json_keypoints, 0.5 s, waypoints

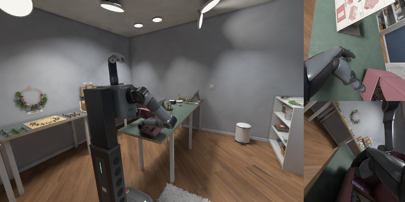R 420 83 62, 39 35 -85, -3 93 37, 0, tips 11 52 119, 25 61 122, 6 57 127, -13 55 121. L 627 258 152, -43 -83 -36, -75 10 65, 92, tips 17 8 123, 28 -100 124, 6 -101 124, -17 -101 121. Base. Camera -640 -726 649, 83 51 -20, 52 -85 -4
{"right": {"points": [373.3, 40.9, 163.7, 420.5, 74.1, 58.0, 419.9, 92.7, 65.5], "thumb": [11.2, 51.8, 118.9], "index": [24.9, 61.5, 122.2], "middle": [5.6, 57.3, 126.9], "ring": [-13.3, 55.4, 121.3]}, "left": {"points": [678.0, 357.1, 196.2, 584.7, 263.3, 188.9, 669.1, 252.1, 115.9], "thumb": [16.8, 7.9, 123.4], "index": [28.5, -100.3, 124.4], "middle": [5.6, -101.1, 124.3], "ring": [-17.5, -101.2, 120.9]}, "base": [0.0, 0.0, 0.000]}

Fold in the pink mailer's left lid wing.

{"right": {"points": [406.3, 33.1, 174.4, 439.9, 69.5, 64.6, 440.4, 87.8, 72.6], "thumb": [21.6, 76.7, 104.0], "index": [24.4, 52.2, 118.5], "middle": [5.6, 39.1, 117.5], "ring": [-13.4, 55.3, 121.3]}, "left": {"points": [678.7, 357.8, 196.0, 585.3, 264.2, 188.6, 669.5, 252.9, 115.7], "thumb": [17.0, 7.9, 123.7], "index": [28.8, -100.9, 124.4], "middle": [5.6, -101.3, 124.3], "ring": [-17.2, -101.4, 120.8]}}
